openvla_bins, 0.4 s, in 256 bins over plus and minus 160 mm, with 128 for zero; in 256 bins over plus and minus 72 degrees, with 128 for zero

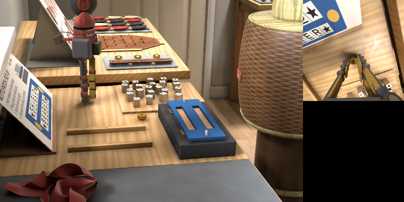R -196 -22 1528, -1 93 37, 15 -36 92, 24. Camera 555, 1 -93 -36

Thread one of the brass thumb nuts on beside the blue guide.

153 83 101 128 122 127 36
